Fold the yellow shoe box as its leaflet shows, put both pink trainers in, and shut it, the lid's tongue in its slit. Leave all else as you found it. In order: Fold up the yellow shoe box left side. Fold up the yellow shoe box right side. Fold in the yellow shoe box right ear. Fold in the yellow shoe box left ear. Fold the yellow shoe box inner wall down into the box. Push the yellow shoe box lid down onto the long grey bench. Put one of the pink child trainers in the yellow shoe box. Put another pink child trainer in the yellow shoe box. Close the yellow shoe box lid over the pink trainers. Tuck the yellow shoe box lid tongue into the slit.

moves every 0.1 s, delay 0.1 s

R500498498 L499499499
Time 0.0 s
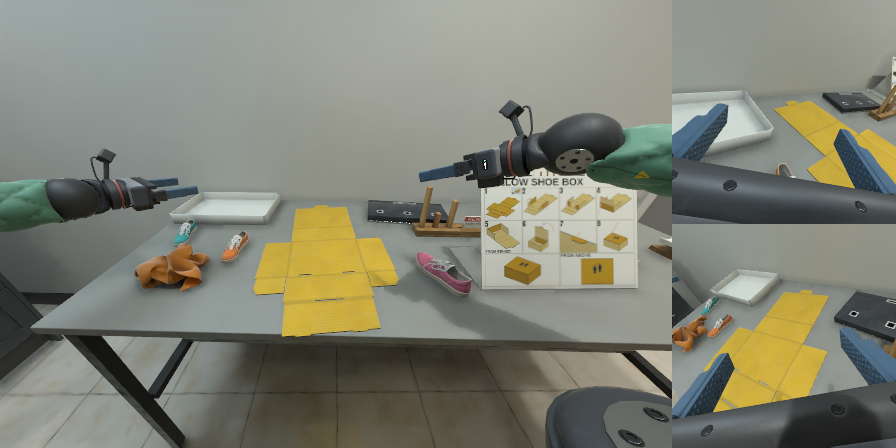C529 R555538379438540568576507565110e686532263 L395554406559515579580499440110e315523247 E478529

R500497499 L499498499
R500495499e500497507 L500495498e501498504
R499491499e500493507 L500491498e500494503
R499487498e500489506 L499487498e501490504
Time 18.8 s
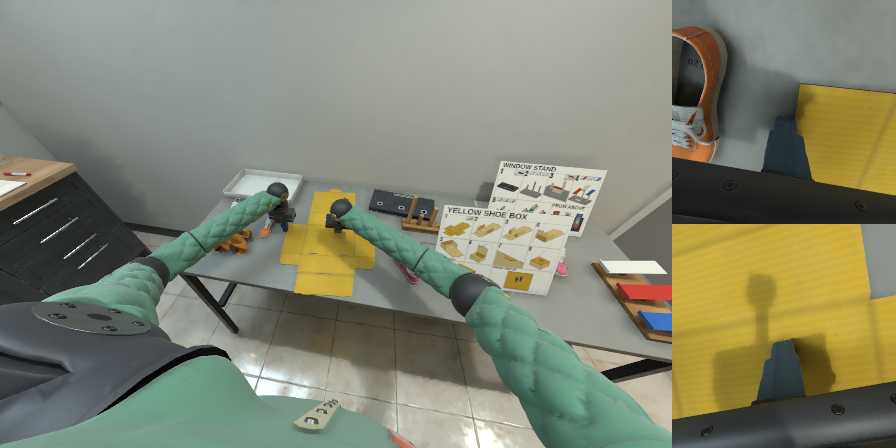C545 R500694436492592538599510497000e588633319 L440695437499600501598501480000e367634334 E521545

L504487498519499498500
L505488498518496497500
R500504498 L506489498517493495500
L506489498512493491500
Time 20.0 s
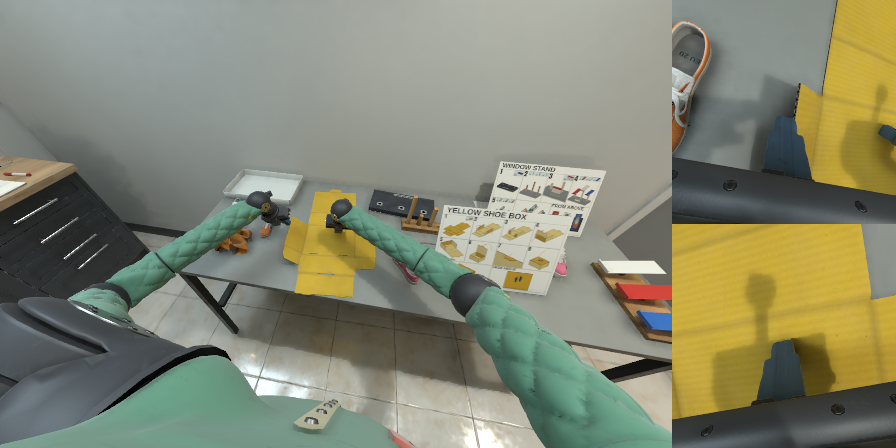C545 R501694436492592538599510497000e589633320 L447682438536586537593467487000e353635315 E521545

L533494497
L537495497
L538498496
L538505496
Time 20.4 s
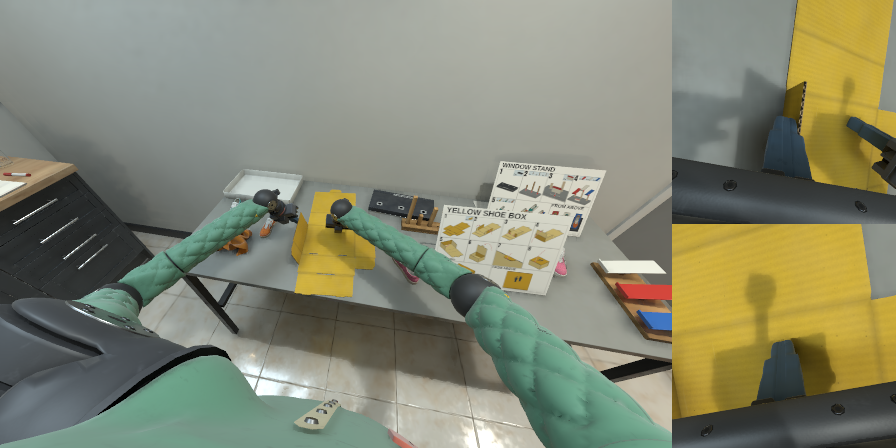C545 R501694436492592538599510497000e588633320 L459679437542584536591461485000e358639318 E521545

L535511496
L529514497
L519512497
L500497498
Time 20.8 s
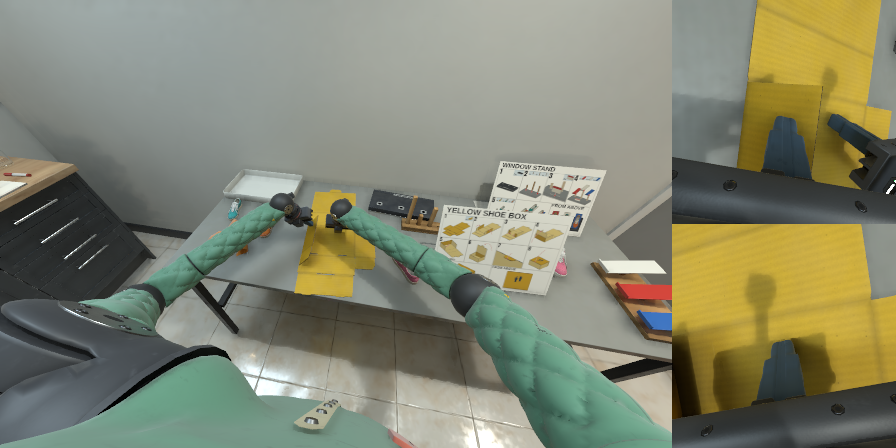C545 R500694436492592538599510497000e588633320 L473683436542584536591461485000e367646321 E521545

L484484499500500500500
L470480501500501503500
L462485502500501506500
L459490502500501507500
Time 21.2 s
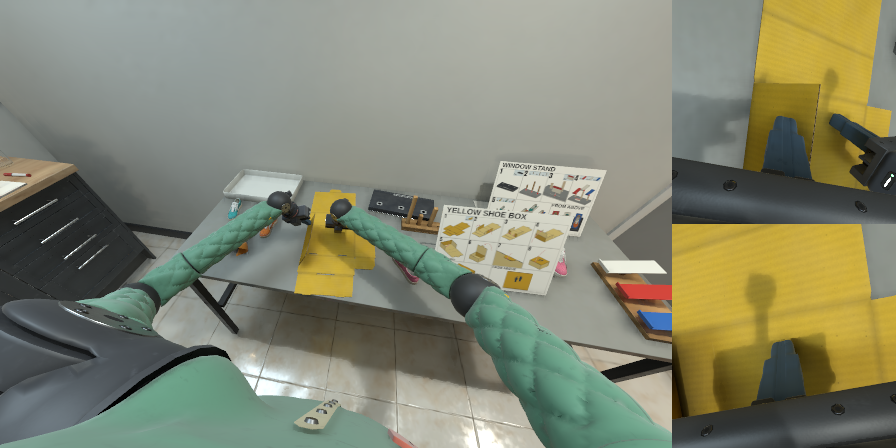C545 R500694436492592538599510497000e588633320 L468680436540584536592463484000e363642321 E521545

R500501498 L463491502500501507500e484484501
R505484498 L477476501500501507500e492486508
R515467497498500499500 L497462500500500507500
R533468495497499498500 L523468499501499507500
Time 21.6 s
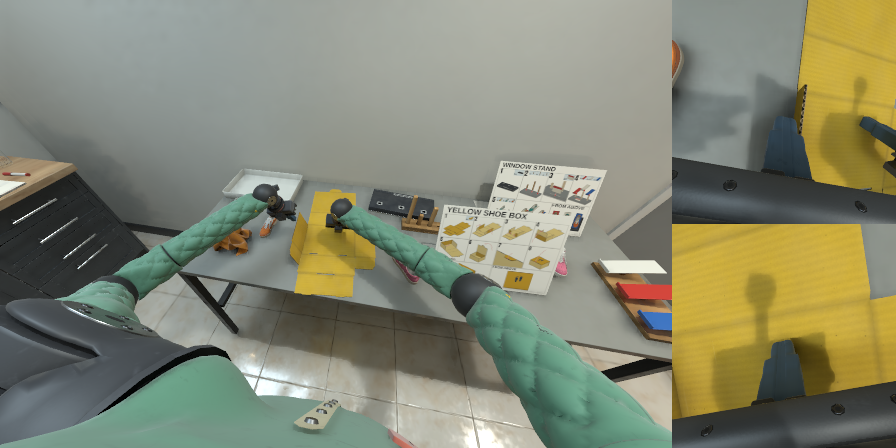C545 R501692435492592538599510497000e590632319 L453674437532588535595473483000e355633320 E521545

R549485492495499497500 L545486498500498507500
R556495492494499497500 L554495498500497507500
R556497492494499497500 L555498499500497507500
R555499492494499496500 L548510499500497506500
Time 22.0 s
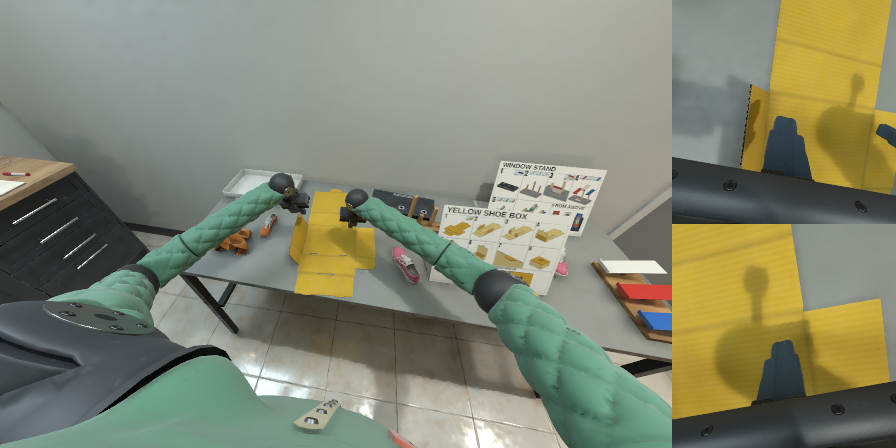C545 R519684433495595532600506497000e603627318 L468666437522591536597482485000e366636331 E521545

R553499492494499496500 L538524498500498505500
R549504492494499496500 L525539497
R541510493495499497500 L512544498
R524508496 L504529498500500500500
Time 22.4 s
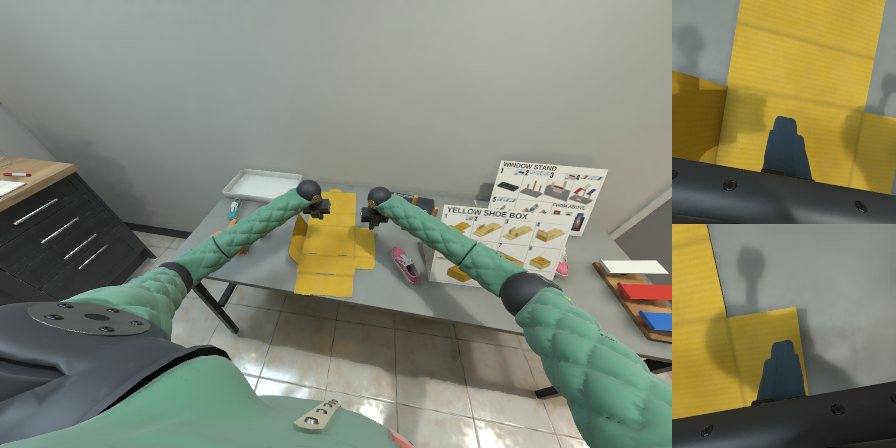C545 R541685430500597523600500499000e614624313 L484676436514592536599490488000e380644336 E521545

R509502498 L501509499
hold
hold
hold
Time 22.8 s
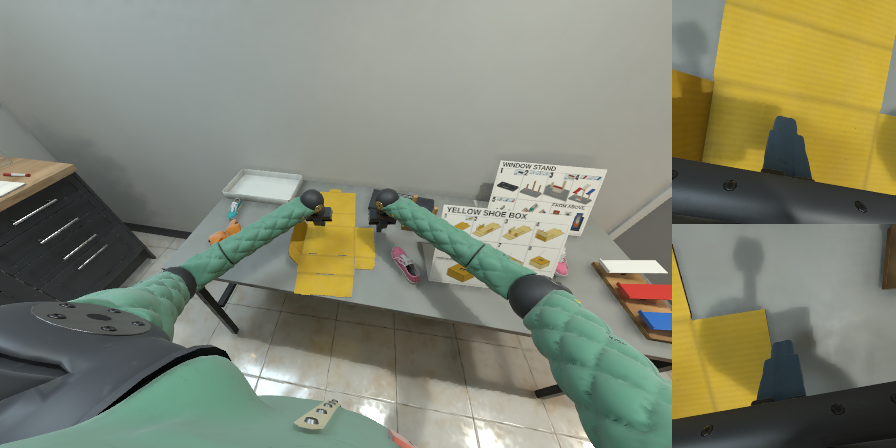C545 R548687429501598521600499499000e617624312 L485684436514592536599490488000e381646334 E521545

hold
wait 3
R500509498492498500500 L502514498
R500518498484496500500 L503528497
R499519499483497500500 L503526498
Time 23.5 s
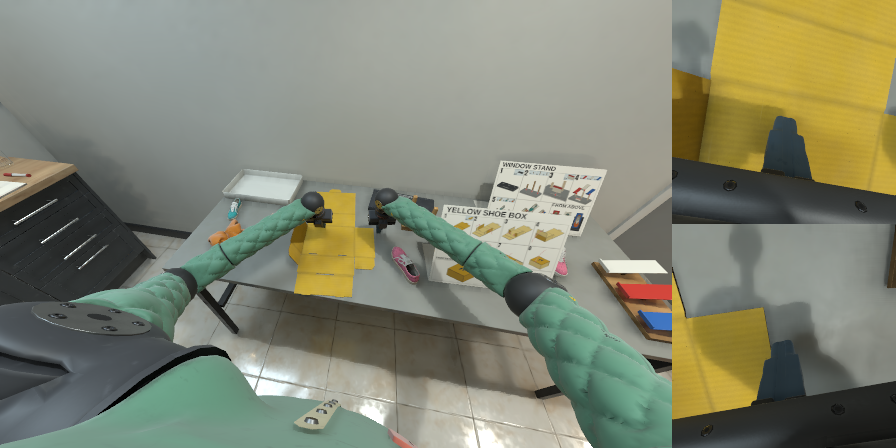C545 R547690429501599513600499501000e615624314 L486688436514592536599490488000e382647334 E521545

R498513499486498500500 L501516499
R495506498492498501500 L500506498
R493500499
R494500499500500500500
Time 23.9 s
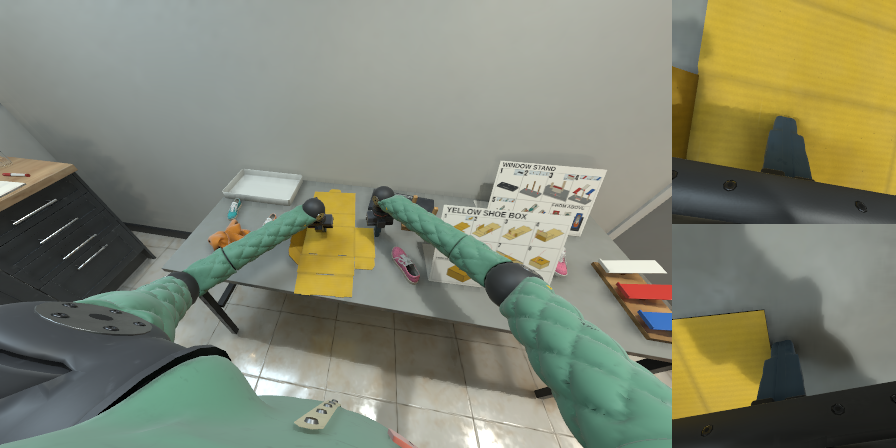C545 R546695429500600496600500505000e606622320 L486694436514592537599489488000e383649332 E521545

R496499499502500500500
R497496499508500500500
R497491499515500499500
R497488499518500499500
